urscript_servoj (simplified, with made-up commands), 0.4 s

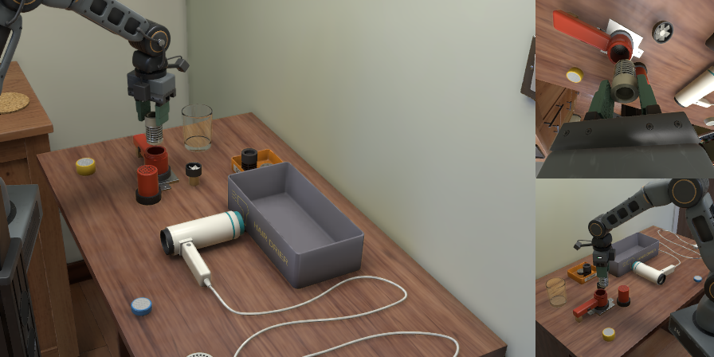R joints 52 22 105 0 53 -19, 333 -347 173, 0 0 -100, -55 -84 0, 38. Torso joints 522. Base. Camera -1198 -422 919, 85 -11 -51, -11 -99 3
servoj([0.9045, 0.3922, 1.8274, -0.0009, 0.9278, -0.3257])
rq_move(153)
set_torso([0.522])
set_base([0.000, 0.000, 0.0000])

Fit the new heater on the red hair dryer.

servoj([0.8786, 0.4624, 1.8056, 0.0014, 0.8758, -0.3445])
rq_move(163)
set_base([0.000, 0.000, 0.0001])
